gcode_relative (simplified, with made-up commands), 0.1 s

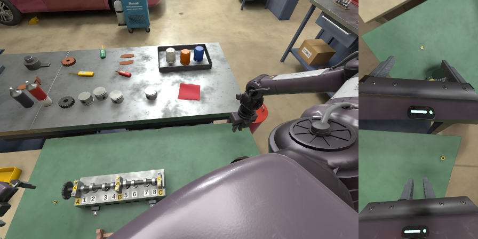R 302 -540 98, 0 0 -100, -37 -93 0, 22. L 505 338 186, 17 0 -98, 49 -87 9, 110. Base. Head -36 54. Camera 113 -45 792, 47 -34 -81, -59 -81 0

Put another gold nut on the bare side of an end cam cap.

T1 G91 G1 X1.1 Y-17.3 Z-5.9 A0.2 B0.0 C3.8 S21.6
